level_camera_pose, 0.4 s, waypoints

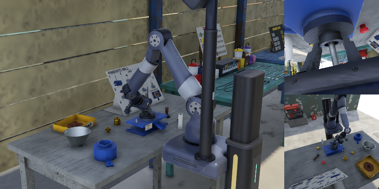R 23 714 2008, 41 70 58, -82 0 57, 43. Base. Camera 817, 0 29 96, 100 1 0
R506679752541570558418500557043 B500500500

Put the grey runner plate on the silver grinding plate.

R506679752540571558418499557061
